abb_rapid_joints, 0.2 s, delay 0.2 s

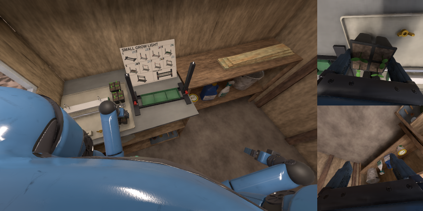R joints 54 -8 131 18 -103 -37, 332 -452 120, 42 -7 -91, 17 98 0, 94. L joints 28 -14 130 2 -101 -6, 356 354 77, 24 10 -97, -36 93 0, 85. Torso joints 682. Base. Camera 95 19 792, 49 14 -86, 27 -96 0
T_ROB_R: MoveAbsJ [54.1,-8.3,131.0,17.7,-103.4,-37.0], vmax, fine, tool0;
T_ROB_R: g_MoveTo 94.0;
T_ROB_L: MoveAbsJ [27.7,-13.7,130.1,1.6,-101.4,-5.9], vmax, fine, tool0;
T_ROB_L: g_MoveTo 85.5;
Set_torso [681.9];
Set_base [0.0,0.0,0.0];

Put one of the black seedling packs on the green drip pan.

T_ROB_L: MoveAbsJ [27.7,-11.9,133.8,1.7,-107.0,-5.7], vmax, fine, tool0;
T_ROB_L: g_MoveTo 75.5;
